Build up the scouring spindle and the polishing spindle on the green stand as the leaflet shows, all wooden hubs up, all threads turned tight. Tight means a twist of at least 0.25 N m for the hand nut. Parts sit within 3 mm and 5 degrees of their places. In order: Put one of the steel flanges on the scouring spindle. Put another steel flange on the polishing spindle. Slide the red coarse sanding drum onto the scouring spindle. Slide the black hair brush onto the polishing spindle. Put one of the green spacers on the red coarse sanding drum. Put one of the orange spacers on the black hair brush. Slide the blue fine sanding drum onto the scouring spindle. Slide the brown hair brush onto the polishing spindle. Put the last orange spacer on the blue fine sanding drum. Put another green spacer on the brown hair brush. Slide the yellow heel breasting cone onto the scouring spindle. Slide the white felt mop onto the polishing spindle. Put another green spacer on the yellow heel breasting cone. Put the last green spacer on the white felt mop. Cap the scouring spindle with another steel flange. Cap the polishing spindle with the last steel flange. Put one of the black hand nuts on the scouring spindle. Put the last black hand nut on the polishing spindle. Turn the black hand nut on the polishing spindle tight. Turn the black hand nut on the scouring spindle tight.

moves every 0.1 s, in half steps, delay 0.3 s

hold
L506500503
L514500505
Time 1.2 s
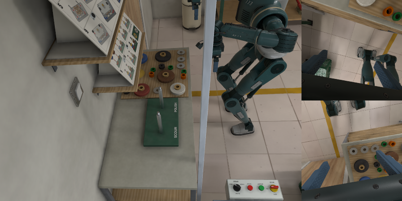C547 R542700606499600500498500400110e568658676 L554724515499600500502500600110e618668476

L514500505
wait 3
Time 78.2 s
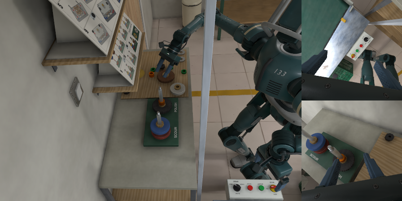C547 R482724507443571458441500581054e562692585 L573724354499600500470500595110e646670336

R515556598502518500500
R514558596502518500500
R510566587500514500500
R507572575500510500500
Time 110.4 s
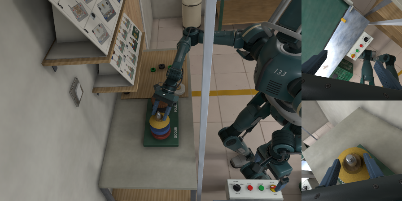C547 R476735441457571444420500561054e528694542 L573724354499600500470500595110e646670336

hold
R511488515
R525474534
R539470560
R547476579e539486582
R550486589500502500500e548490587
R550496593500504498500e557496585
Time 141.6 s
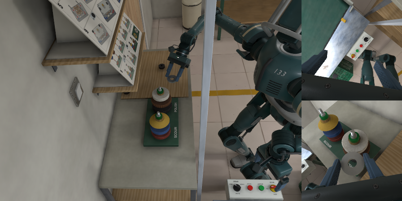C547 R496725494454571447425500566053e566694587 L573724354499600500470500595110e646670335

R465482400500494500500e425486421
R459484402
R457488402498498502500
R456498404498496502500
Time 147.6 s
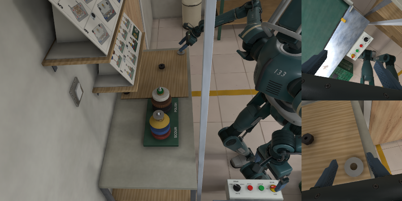C547 R516760609430571506508499600068e624694592 L573724354499600500470500595110e646671335

R500532498
R500518498
hold
hold
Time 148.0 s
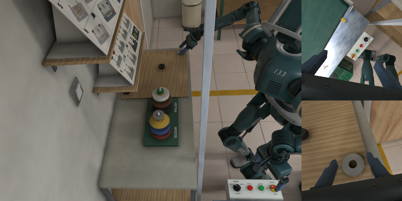C547 R516767609430571506509500600068e622696593 L573724354499600500470500595110e646670336

R500500502500500500460
R500502500500500500460
R500502500500500500460
R500500500500500500460
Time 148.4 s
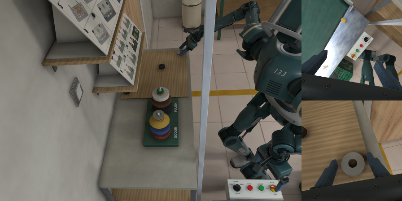C547 R516769609430571506509500600068e621696593 L573724354499600500470500595110e646670336

R500500500500500500490
R500500500500500500490
R500500500500500500490
hold
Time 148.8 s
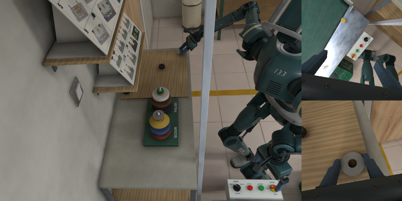C547 R516769609430571506509500600053e621696593 L573724354499600500470500595110e646670336

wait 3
R499476494
R494454481
R486438457e512488497
R478432434e509494495
R473436419498496500500e502498498
R472444409498494500500e488502503
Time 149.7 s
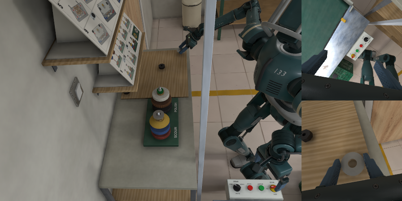C547 R516763606430571506509499600053e622694593 L573724354499600500470500595110e646670336

R468448405500492502500e477504506
R468452405500488502500e469506507
R469456403500484500500
R469456401500482500500
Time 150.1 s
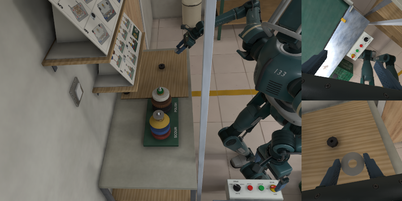C547 R510749588430571504506500600053e623694593 L573724354499600500470500595110e646670336

R469458401500480500500
R469460399498480500500
R469462399498478500500
R469462399500478500500
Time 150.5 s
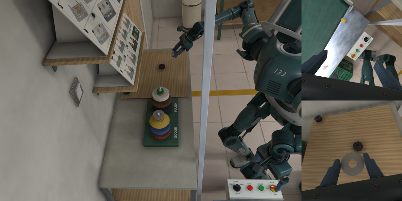C547 R504740566429571496494499600053e614694595 L573724354499600500470500595110e646670336

R469464397500478500500
R467466397500478502500
R467468399500478502500
R469468399500480500500
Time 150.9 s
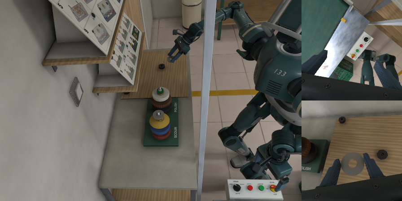C547 R497731544431571485478500598053e599694596 L573724354499600500470500595110e646670336

R469470397498482500500
R469472397498484500500
R469474399500486500500e408490454
R467476397500488502500e410484446
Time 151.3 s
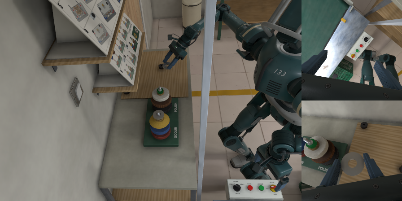C547 R490724521434571474463500593053e579694592 L573724354499600500470500595110e646670336

R467486399500490502500
R471496403500492500500
R477508424
R485516448500498502500
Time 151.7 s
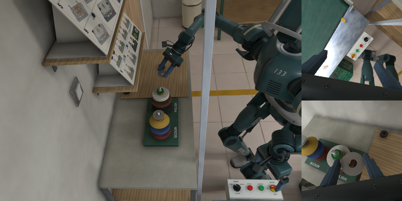C547 R483719499437571467454500589053e558692582 L573725355500600500470500595110e646670336

R494514475
R499504494
hold
hold
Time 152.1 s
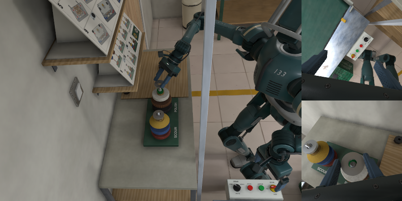C547 R479721484438571465451500587053e545691571 L573724354499600500470500595110e646670336

R500512500
R500526500
R500530500
R500528500
R500522500
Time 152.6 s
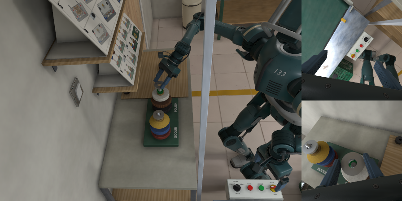C547 R479722483438570465451500587053e545691570 L573724354499600500470500595110e646670336

R500516500500500500515
R500508500
R502504500
hold
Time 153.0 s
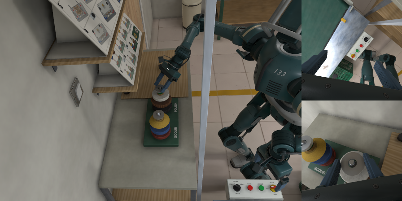C547 R479729483438570465451500587053e545694571 L573724354499600500470500595110e646670336

hold
hold
R509486511
R518470524
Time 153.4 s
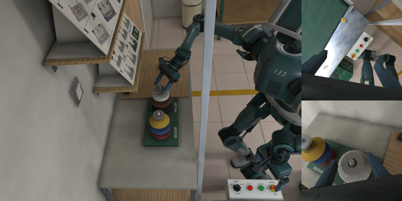C547 R479730483438570465451500587068e545694571 L573724354499600500470500595110e646670336

R510460541500502500500
R491464557500504500500
R468486567500510498500
R448512570500520500494
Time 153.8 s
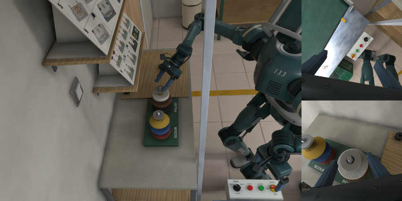C547 R481725487438570465451500587068e547693573 L573724354499600500470500595110e646670336

R440540565500528500500e502504500
R443560555500532500490
R452568544502534500500
R459572536502534500500
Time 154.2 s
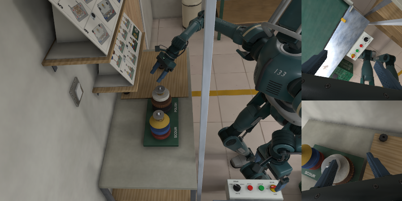C547 R473724501435571473461500592064e552693578 L573724354499600500470500595110e646670336

R455568534500534502500
R447562533500534502500
R431550532500530500500
R417534533502522500500
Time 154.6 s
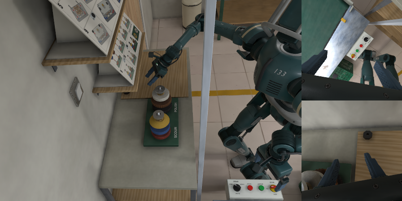C547 R462739511430571490486500599058e549696575 L573724354499600500470500595110e646670336

R409524532502516500500e457506446
R407520530500512500500e459506442
R407522526500508502500e460512436
R418530523500506502500
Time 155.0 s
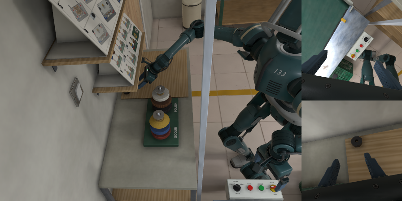C547 R446749518430571504506500600058e542700567 L573724354499600500470500595110e646670336

R442534515
R471534507
R488522503
hold
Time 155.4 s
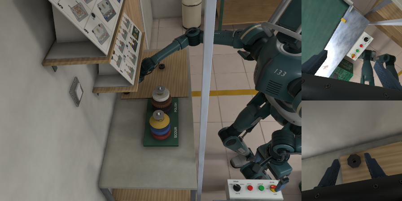C547 R426757524430571508512500599058e532704550 L573724354499600500470500595110e646670336

hold
hold
R500520498500498500500
R498540498500496500500
R498542498500496500500
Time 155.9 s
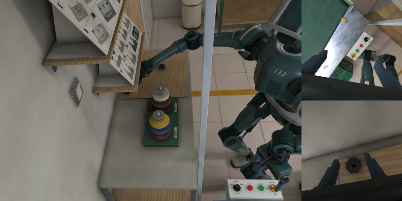C547 R425760524430571508512500599058e531706548 L573724354499600500470500595110e646670336

R500532500
R500516500
hold
hold
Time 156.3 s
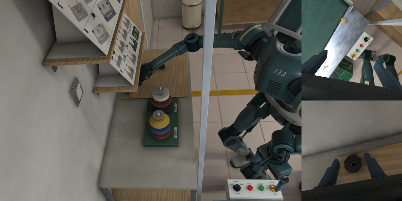C547 R424766523430571507510500600058e531709546 L573724354499600500470500595110e646670336

R502500500500500500460
R500500500500500500460
R500502500500500500460
R500500500500500500460
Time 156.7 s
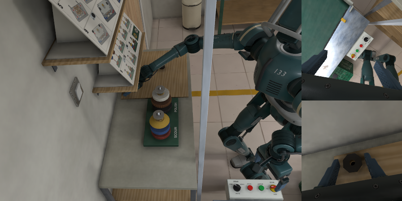C547 R424768523430571507509500600058e531710546 L573724354499600500470500595110e646670336

R500500500500500500490
R500500500500500500490
R500500500500500500490
hold
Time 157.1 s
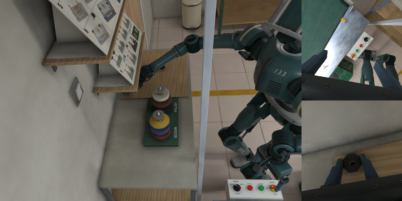C547 R424768523430571507509500600040e531710546 L573724354499600500470500595110e646670336

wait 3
R510480497
R527458494
R551444489
R574442481
R589444476500498498500
R593448472500496498500
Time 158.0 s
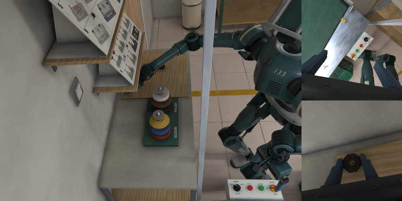C547 R427764523429571507509500600040e532707550 L573724354499600500470500595110e646670336

R593452468500492498500e534472549
R590450464500486500500
R574444456498478498500
R553440449498470498500
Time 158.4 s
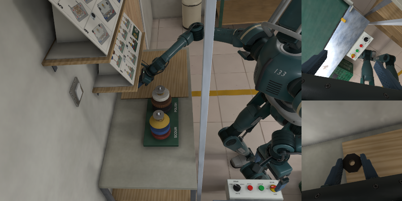C547 R445751518429571506508500600040e540702564 L573724354499600500470500595110e646670336

R525444440500464498500
R504450434500462500500
R495454425498460500500
R495458417498460500500
